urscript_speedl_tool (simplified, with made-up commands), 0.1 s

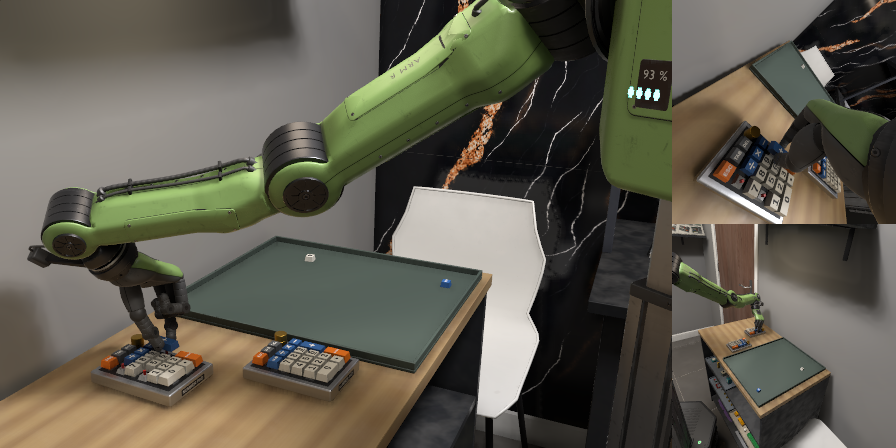R -238 446 862, 24 96 -11, 42 0 91, 3, tips 16 34 125, 15 60 126, 7 44 68, -10 41 60. Base. Camera 500, 0 31 95, 100 -1 0

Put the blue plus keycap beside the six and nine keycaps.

speedl(in_tool([0.004, 0.004, 0.010, 0.00, 0.00, 0.00]), a=5)
rq_move(254)
set_thumb([0.000, 0.000, 0.000])
set_index([0.000, 0.000, 0.000])
set_middle([0.000, 0.000, 0.000])
set_ring([0.000, 0.000, 0.000])
set_base([0.000, 0.000, 0.00])
